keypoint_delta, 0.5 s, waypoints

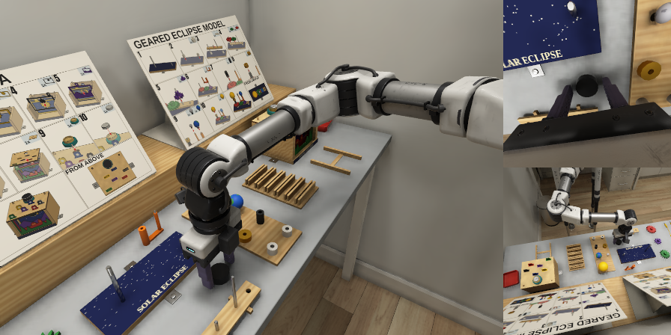R -84 489 392, 0 100 -1, 54 0 84, 56. Base. Camera 1260, -2 55 83, 100 4 0

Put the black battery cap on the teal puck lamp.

R501500500519501531478500468 B500500500
